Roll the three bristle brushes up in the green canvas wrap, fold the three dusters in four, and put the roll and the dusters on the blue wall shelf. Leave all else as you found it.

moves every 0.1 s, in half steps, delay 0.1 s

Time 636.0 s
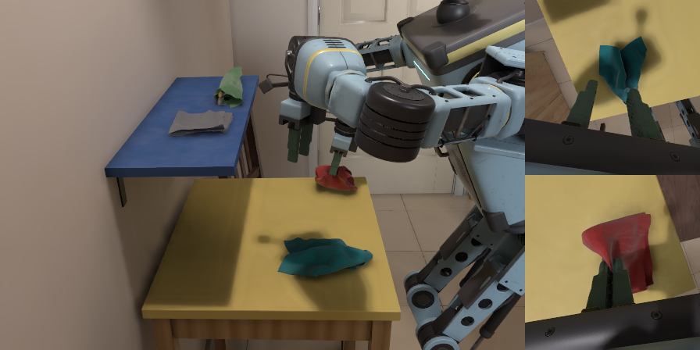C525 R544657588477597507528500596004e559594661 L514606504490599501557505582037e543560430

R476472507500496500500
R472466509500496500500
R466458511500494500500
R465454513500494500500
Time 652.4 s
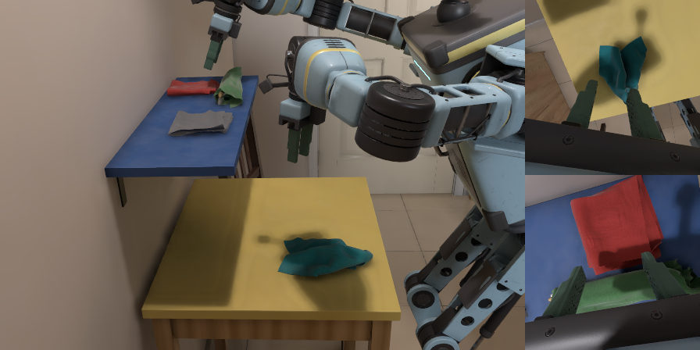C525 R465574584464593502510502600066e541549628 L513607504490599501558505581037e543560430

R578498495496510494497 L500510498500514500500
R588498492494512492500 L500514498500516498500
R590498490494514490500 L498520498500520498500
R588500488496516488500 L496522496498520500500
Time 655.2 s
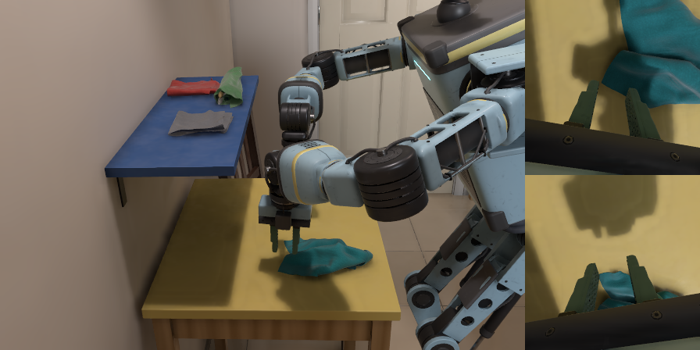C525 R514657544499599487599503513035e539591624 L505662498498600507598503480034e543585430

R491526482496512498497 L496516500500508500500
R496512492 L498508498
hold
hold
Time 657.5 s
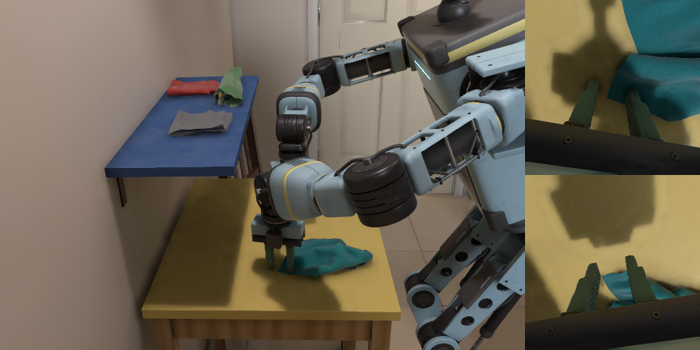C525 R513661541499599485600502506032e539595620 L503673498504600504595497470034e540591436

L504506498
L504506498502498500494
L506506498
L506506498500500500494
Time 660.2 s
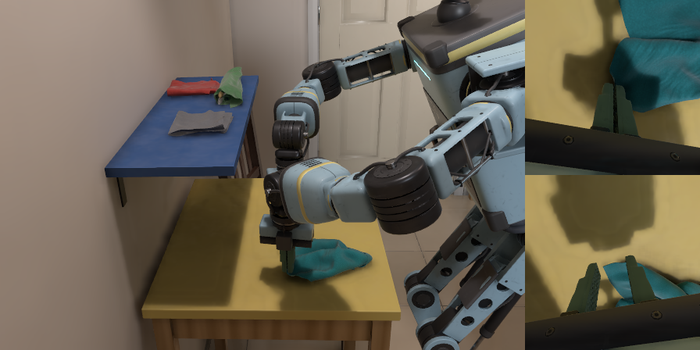C525 R510663534499599485600502507032e539596613 L506668490501600508598500479002e547588426

R489510470 L498498454502488500500
R493508478498498502500 L498500462502490500500
R495504486498498502500 L499500476
R496502492 L498500488
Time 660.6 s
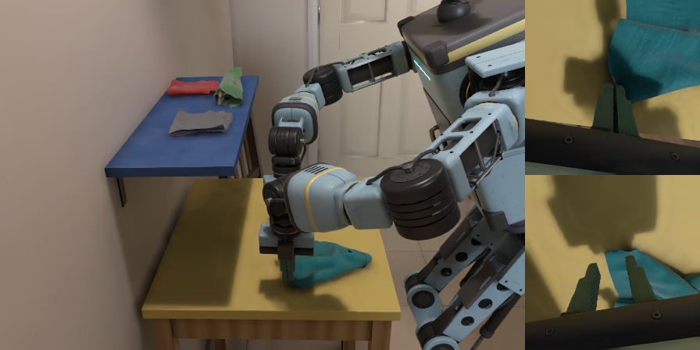C525 R508665528499599483600503509032e539597607 L506668481501600509599500487002e552587421

R498500498498500500500 L500500496500498500500
R500500500
hold
hold
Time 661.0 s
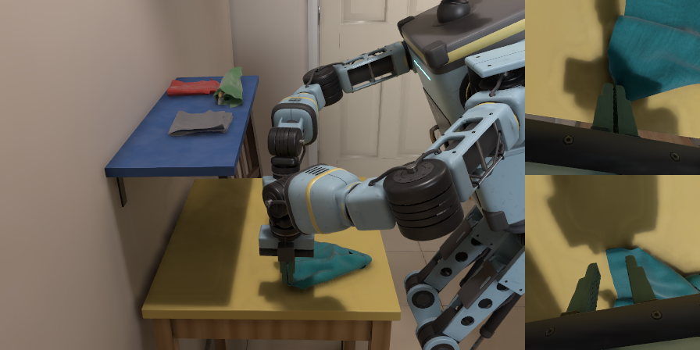C525 R508665527499598482600503509032e539598607 L506668480501600509599500488002e553587420

R500506496498502498500
R498516490496504498500
R495524484492506498500
R493528482490508496500
R495524486490508496500
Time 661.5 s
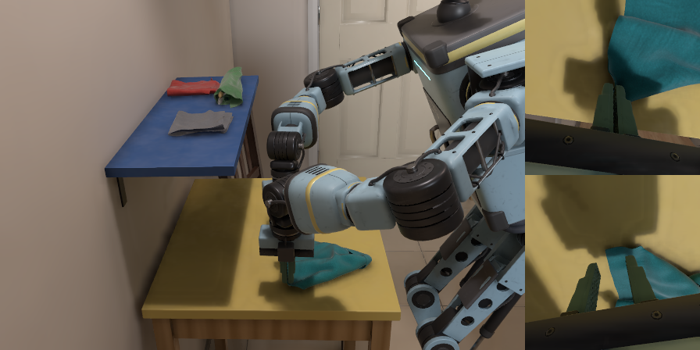C525 R507668525500598478600502506032e540601605 L506668480501600509599500488002e553587420

R496516490
R498510494496502500500
hold
hold
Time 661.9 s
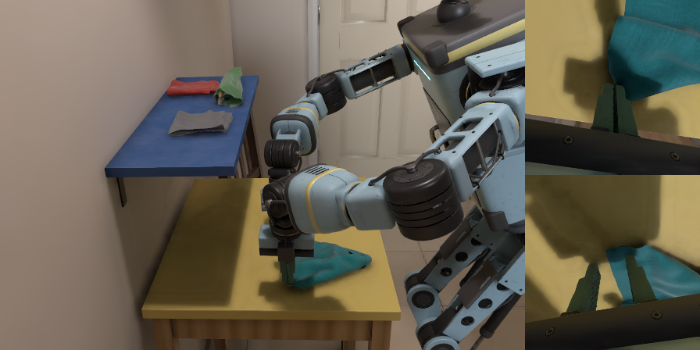C525 R506672523500596474600501503032e541603605 L506668480501600509599500488002e553587420

hold
R500502500500500498500
R502508498502498494500
R502512498502498494500
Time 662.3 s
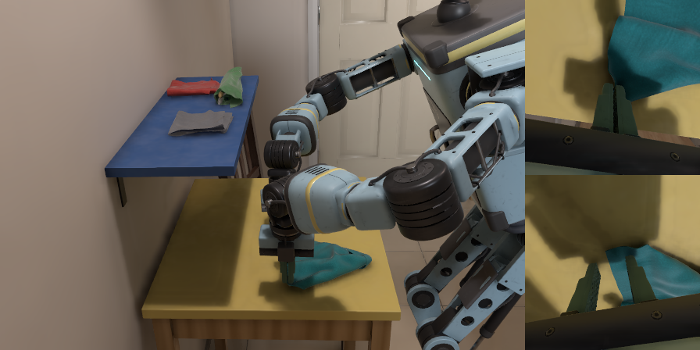C525 R506672523501596474600500503032e541603604 L506668480501600509599500488002e553587420

R502510498
R500510498
hold
R502510500500500500496
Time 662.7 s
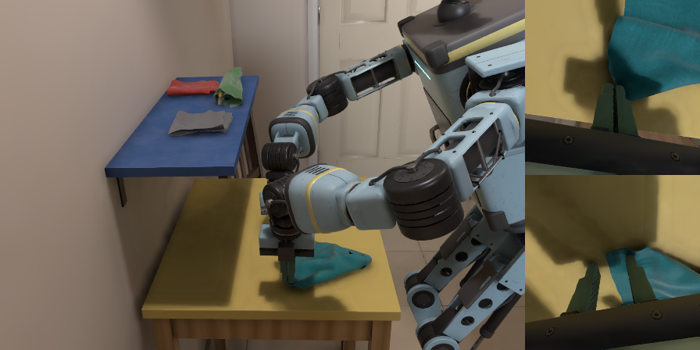C525 R506673522503597474600497504032e541604602 L506668480501600509599500488002e553587420

R504508500
R504508502500500500495 L498500500
R506508500
R506508500500500500495
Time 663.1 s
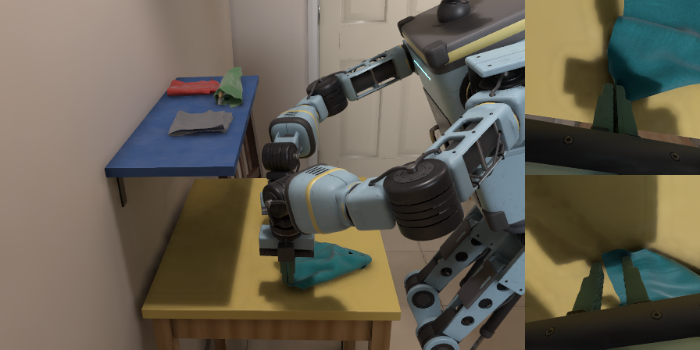C525 R507673522504596474600497504024e541604603 L506668480501600509599500488002e552587420

R506508502
R506508502500500502494
R506508502
R506510502500500500497
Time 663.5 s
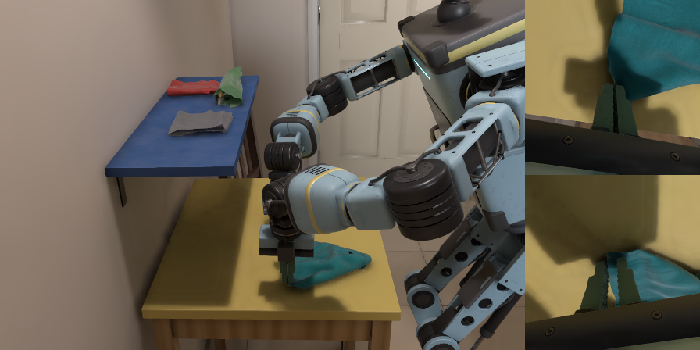C525 R508673522503596474600498504013e541604604 L505668480501600509599500488002e552587420

R506510502
R506508502500502500497
R508508502
R508510502502500500497
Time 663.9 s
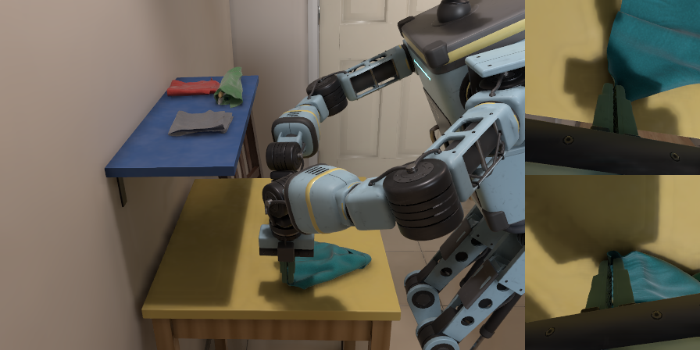C525 R509673522503596473600498503004e541604604 L505668480501600509599500488002e552587420

R508510502
hold
R504508502500500498500
hold
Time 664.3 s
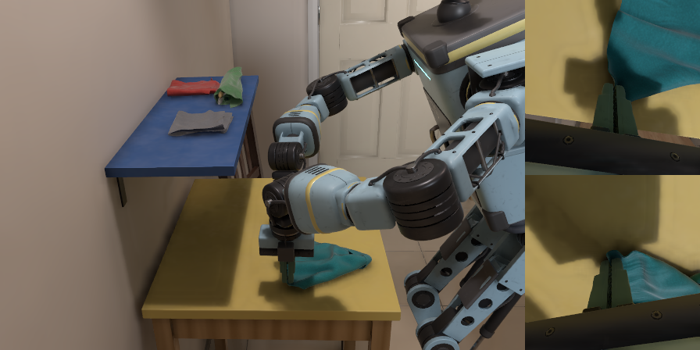C525 R510673522503596474600498504002e541604605 L505668480501600509599500488002e552587420

R502508502500500500504
hold
hold
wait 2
R504500506 L502494500
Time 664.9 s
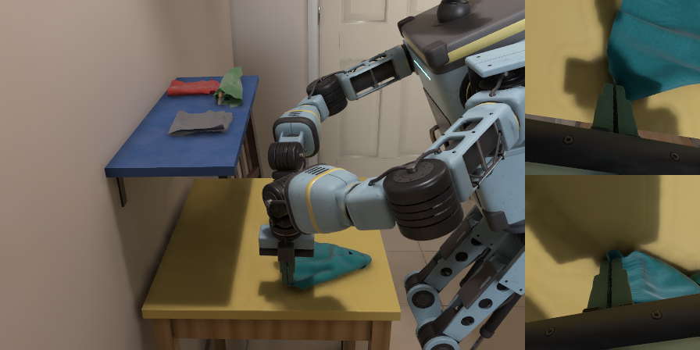C525 R510673522503596473600498504002e541604605 L505668480501600509599500488002e552587420

R504488512502502500500 L504488502498498500500
R505472520502504502500 L506480504
R505458524500506502500 L510476506498498500500
R505450528500506504500 L510470510498496500500e498482498
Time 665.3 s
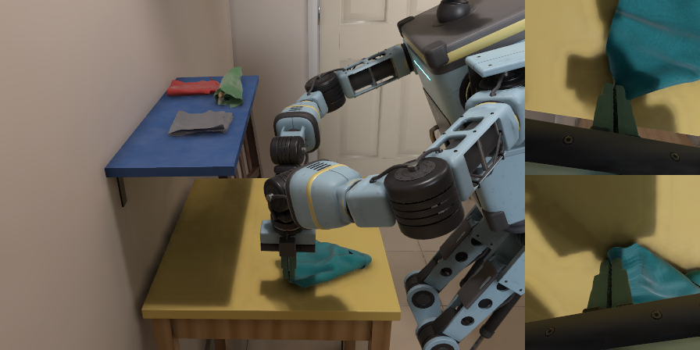C525 R511669525502597474600499502002e541603608 L506665481501600508599500488002e553586420

R505448532502506504500 L508464512498496500500
R505448536502506502500 L509460516
R507448536500506502500 L507460518498498500500
R505448536500504502500 L507456524498498502500
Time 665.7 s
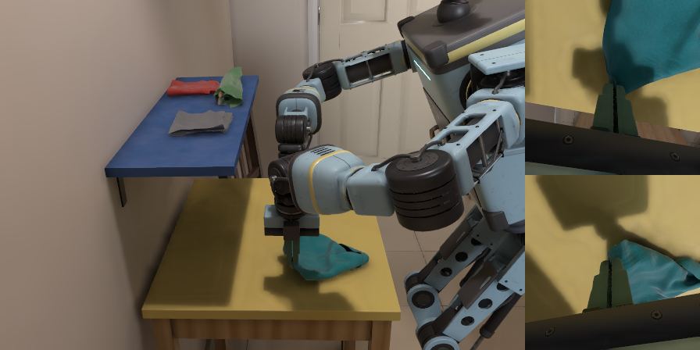C525 R512658532498597475600501497002e539597617 L508657484500600507600500491002e552583419

R506450538502502502500 L507454528500498502500
R506450538502502502500 L505452532500498502500
R506450540 L503450534500498504500
R506450540500504500500 L503452536
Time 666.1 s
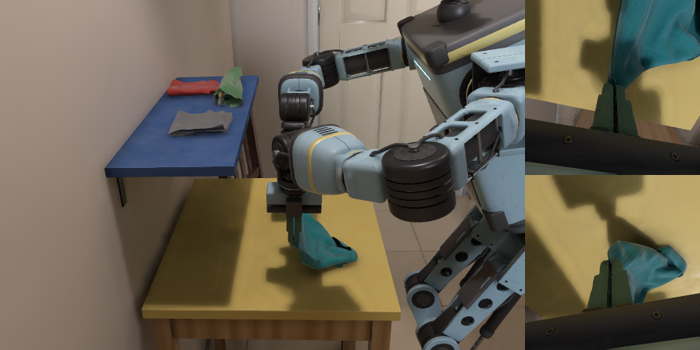C525 R513647540496597476600503495002e540591626 L510647490498600507600502492002e550580420

R506450540502504502500 L503450536500500502500e481476519
R504450538502504502500 L503450536498500502500
R504450538502502502500 L503448534498498504500
R502450538500502504500 L503450534500498504500
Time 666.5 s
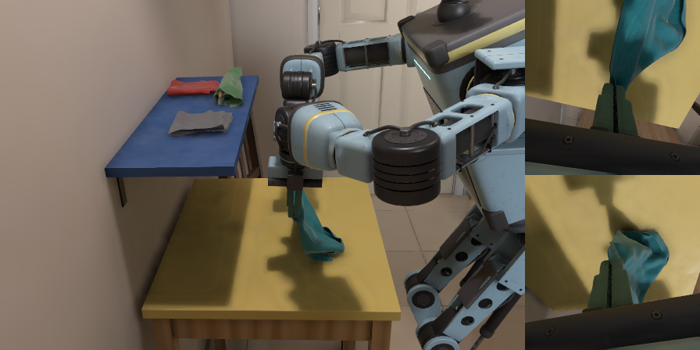C525 R514634550494597477600505492002e541584636 L511634498496600506600505493002e546574425

R500448538 L499450534500500504500
R500448538500500504500 L499450534500500504500
R500448538502500504500 L497448534500500504500
R498448538502500504500 L497448532500500504500e483470525
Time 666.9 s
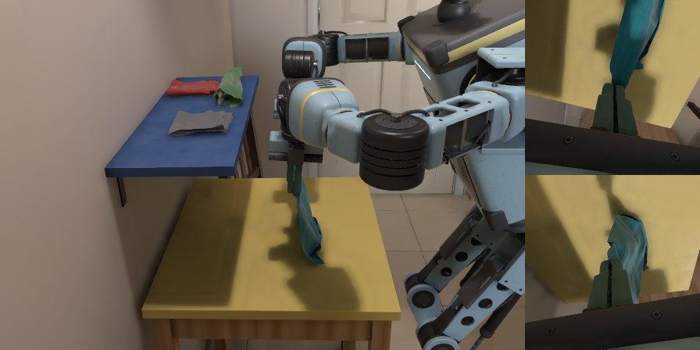C525 R515625557491597476599507492002e543580642 L511625505493600506599507493002e543571429

R498448538502502504500 L497448534500500504500
R496448538500502506500 L495448534500500506500
R495448536 L495448532
R495454534502500504500 L495454528500498504500
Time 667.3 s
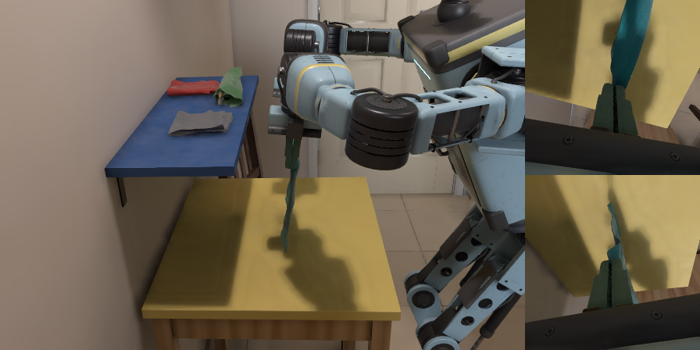C525 R514613564487596477599511491002e546574648 L510613512490599507599511492002e539565434

R495462528 L495460524500498504500
R497472520502500502500e509478514 L497472518
R499482514 L496480510498500502500
R498490508500500502500
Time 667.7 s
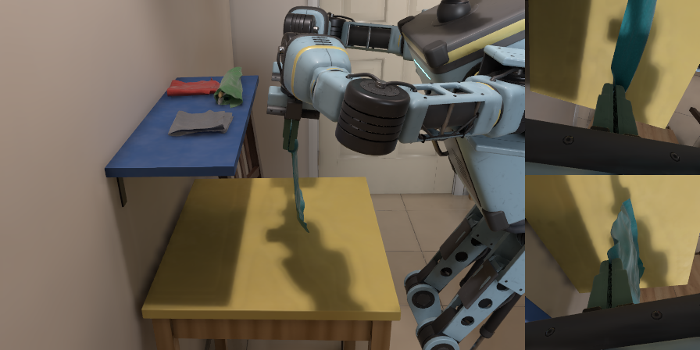C525 R513606570486596477599513491002e549569652 L509606517488599507599513493002e536561439

hold
hold
hold
hold
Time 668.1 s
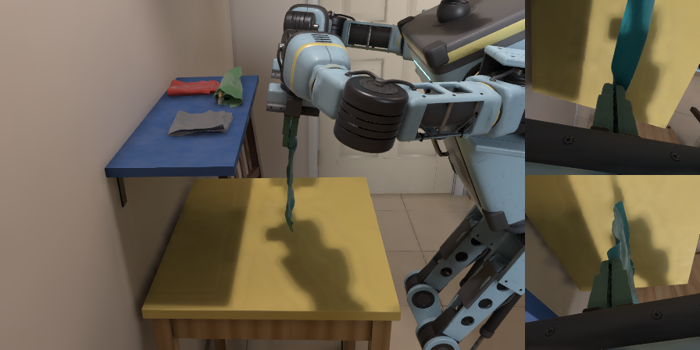C525 R513605570485596477599513491002e549569653 L509605518487599507599513493002e536560440

hold
hold
hold
hold
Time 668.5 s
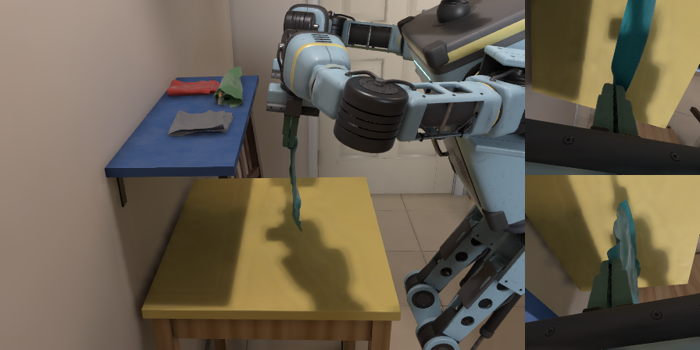C525 R513605570485596477599513491002e549569653 L509605518487599507599513493002e536560440

hold
hold
hold
hold
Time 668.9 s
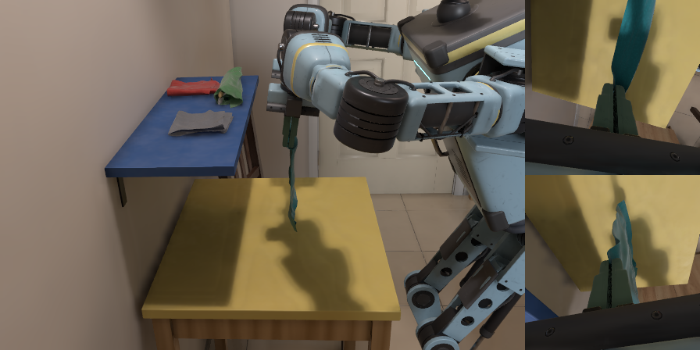C525 R513605570485596477599513491002e549569653 L509605518487599507599513493002e536560440

hold
hold
hold
hold
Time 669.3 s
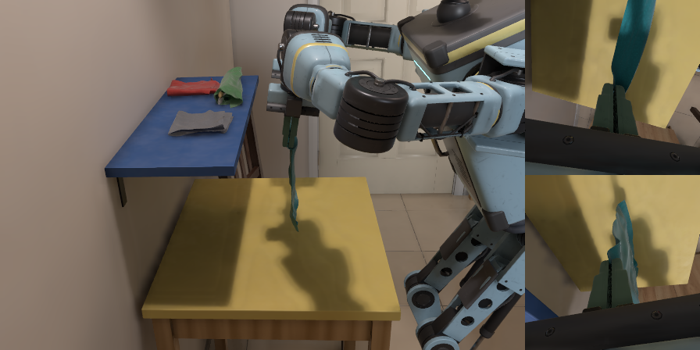C525 R513605570485596477599513491002e549569653 L509605518487599507599513493002e536560440

hold
R502502500 L500502498
R508502500502500498500 L508502498
R516502501 L516502497500500498500
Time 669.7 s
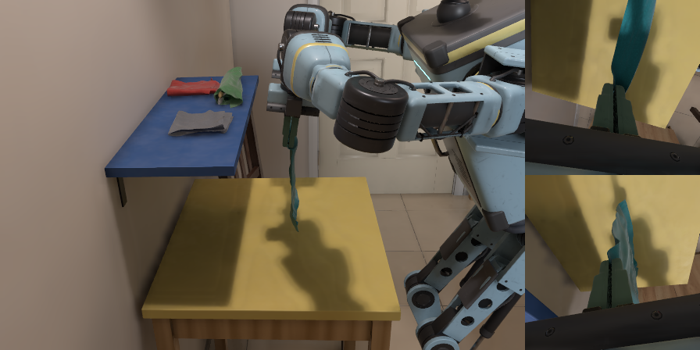C525 R513605570486596477599513491002e549569653 L510605518487599507599513493002e536560440

R528502501500500496500 L526502499500500494500e504492496
R536502501500500494500 L536502499498500492500
R542502498500500492500 L542502500498500494500
R548506498500500492500 L548506498498500492500
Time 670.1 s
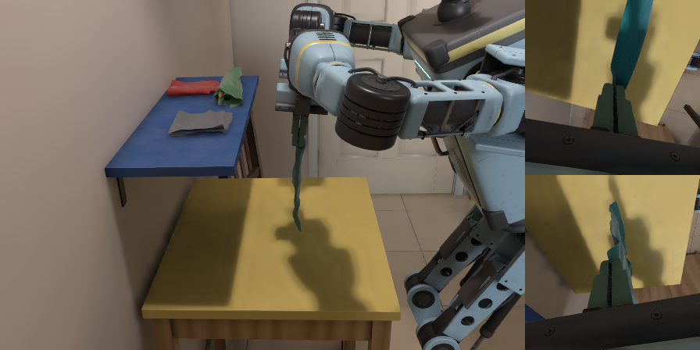C525 R520605570489597477599509491002e550568654 L517605518491599506599509493002e537559440

R550504498500498492500 L548504498500500492500
R550504498500498490500 L548504498500500490500
R550504498500500490500 L548506496498500490500
R550506496500500490500 L550506496498500490500
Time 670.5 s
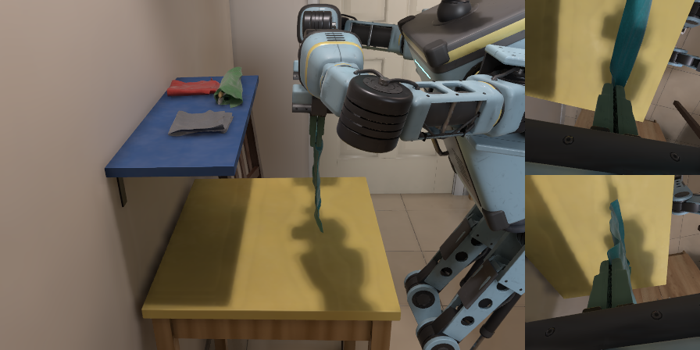C525 R530606570495597476600503492002e551569655 L526606518497600506600504493002e537560439

R550508496500498490500 L552508496500500490500
R550512496500498488500 L552512496500500488500
R548514496500498488500 L548514496500500488500e502502498
R544518498500498488500e502506502 L542518496500500488500e502502496
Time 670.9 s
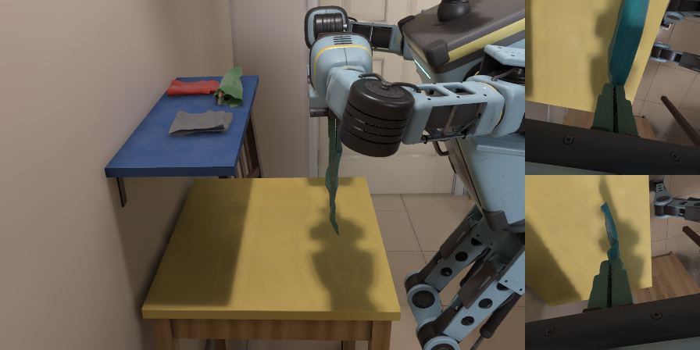C525 R542608569503597476600495493002e552571656 L538608517505600505600495492002e538561437

R538524498500498490500 L538524496500500490500
R530530497500500494500 L530530497500500494500
R518538497 L518538499
R504540500500500500500 L504540500
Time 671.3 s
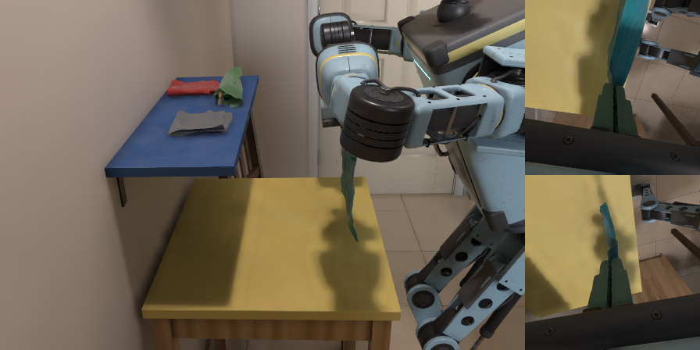C525 R548613568508597476599490493002e552573657 L544613517510599505599490492002e538563437

R486540503500500504500 L488540500498500502500
R472538503500500506500 L472538501500500506500
R464534503500500506500 L464536503500500508500
R462532504502502506500 L462534502500500508500
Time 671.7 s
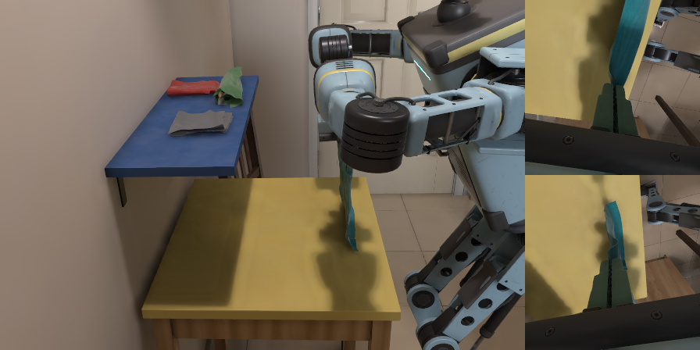C525 R544623569505597476600493494002e553579658 L540623517507600505600494493002e537569437

R462532504502502508500 L462530502500500508500
R462530504500500508500 L462528502500500508500
R462530504500500508500 L462528502500500508500
R460528506500502508500 L460528504500500508500
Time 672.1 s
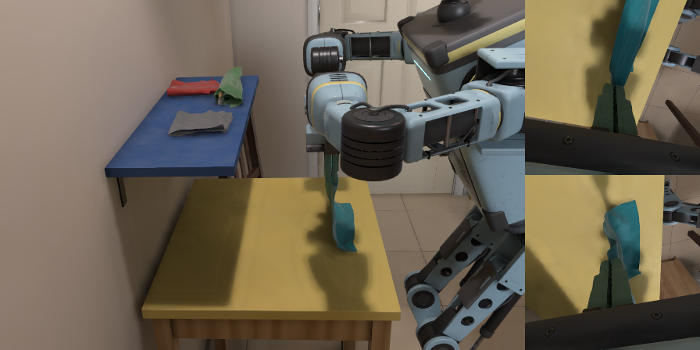C525 R536629569500597476600498493002e553582657 L532629518501600505600499492002e537572437

R460526504500502508500 L460528502500500508500e496506508
R460526504500502508500e500506498 L462528502500498508500
R462528504502500508500e498504496 L460526502500498508500
R462526504502500508500 L460526502500500508500
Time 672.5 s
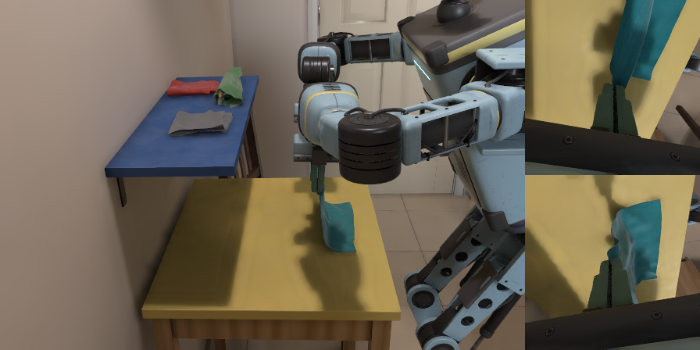C525 R528634570495597476600503492002e553584657 L524634518496600506600504493002e536573438

R460528504500502508500 L460528502500500508500
R458526504500502508500 L460526502500500508500
R460526506500502508500 L462526504500500508500
R462526506500502508500 L460526504500500508500
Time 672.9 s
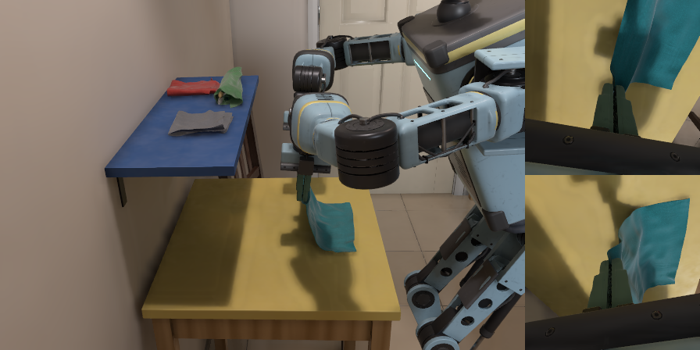C525 R519641571489597477599510491002e553587655 L515641519490599506599510493002e535577440

R462526504500500508500 L460526502500500508500
R462526504502500506500 L462526502500500506500
R466524503502502506500 L466524501500498506500
R472520503500502506500 L470520501500500506500
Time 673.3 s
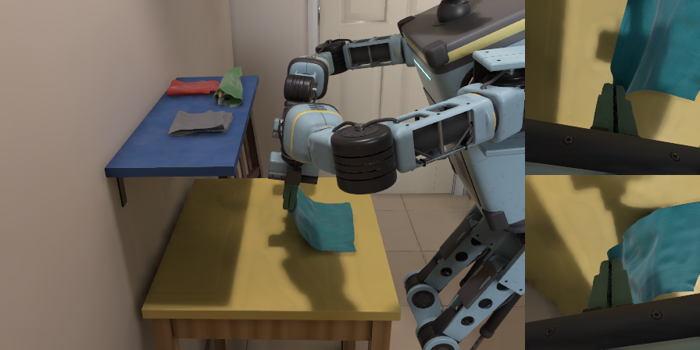C525 R511647571484596478599514491002e552590653 L507646520486599507599515493002e534580442

R480514503 L480514501498500504500
R486510503500500502500 L486510501
R492506502 L494504500500500502500
L498502498
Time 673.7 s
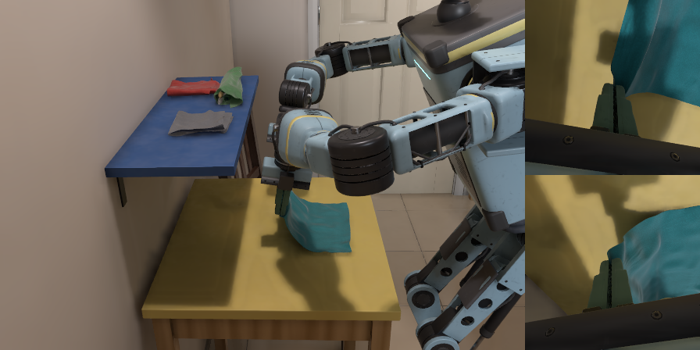C525 R507649572482596477598516491002e552591653 L503649520484598507598517493002e534581443

hold
hold
hold
R506498500 L506500498
R514498497 L514500497
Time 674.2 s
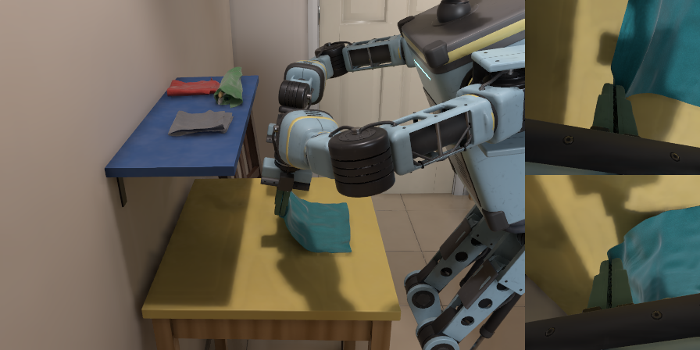C525 R508649572482596477598516491002e552591653 L504649520483598507598517493002e534581443

R524498495500500502500 L522500495
R532500495 L528500493
R536502495500500502500 L534502493500500502500
R538502494502500504500 L538504492500498504500e506494490
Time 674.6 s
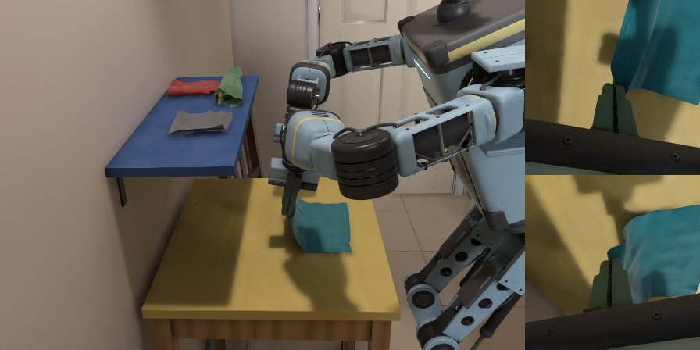C525 R514649570481595477598517491002e553592654 L509649519483598507598518493002e536582440

R540504494502502504500 L538506492e506496490
R540506494500502504500 L538506494498500504500
R540510494500500506500e506504506 L538508494500500506500
R538510494500500506500 L536510495500500506500
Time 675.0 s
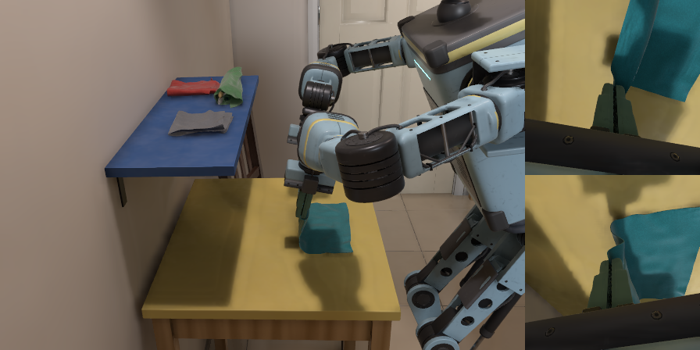C525 R523650569477595478597521490002e554593656 L518650517479598507597521494002e537582438

R538512492500502506500 L536512493500500506500
R538516494500502506500 L536516493500500508500
R536518495500500508500 L534518495500500508500
R534520495502500508500 L532518495500500508500
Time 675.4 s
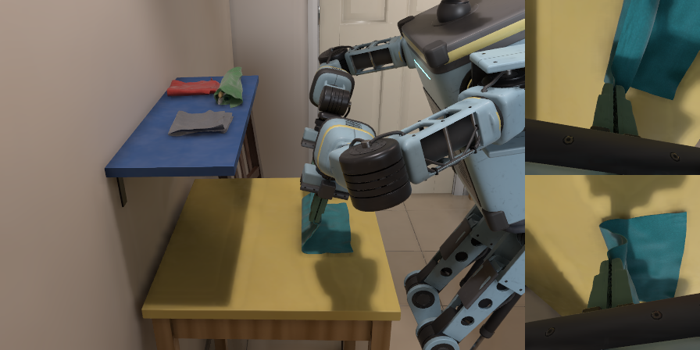C525 R531653568472594478596526489002e556596656 L525653516474596508596527494002e539585436

R532520495502502508500 L532522495500500508500
R532522495500502510500 L530524495500500508500
R532526497500502510500 L530526495500500508500
R530528497500500508500 L528526495500500510500
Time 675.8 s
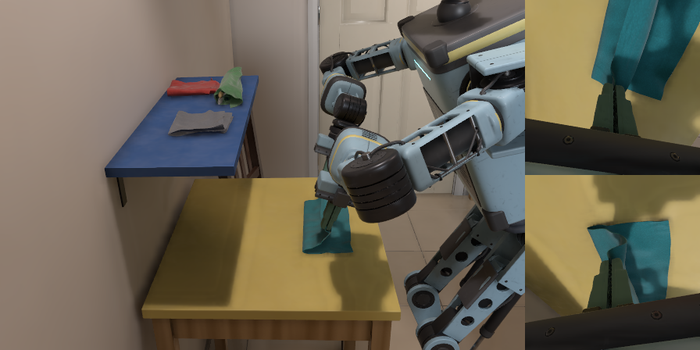C525 R537657567467592479594532489002e557600655 L531658515469595508595531494002e540589435

R528528495500500508500 L528528495500500510500
R528528495502502508500 L528528495500500508500
R528530497502502508500e506524490 L526528497500500508500e502524508
R526530497500500508500 L524530497500500508500
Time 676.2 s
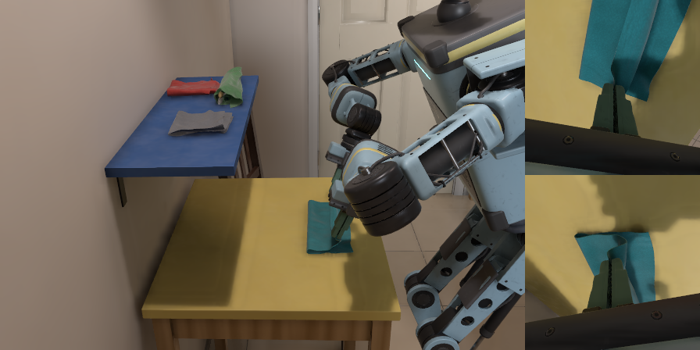C525 R543663566461590480592537488002e559607654 L537663514463593508592538494002e542595435

R522526499500500506500 L522528497
R518524499500502504500 L518524497498498504500
R512518500 L512518498
R508512500500500502500 L508512500500500502500
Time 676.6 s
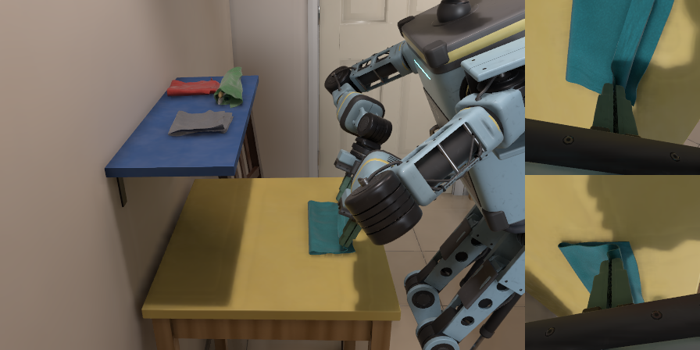C525 R548669565457588480590541488002e562612652 L542669514459591508591541495002e543601437

R504506500 L504506500
hold
hold
hold
R496492502500500498500 L498492500
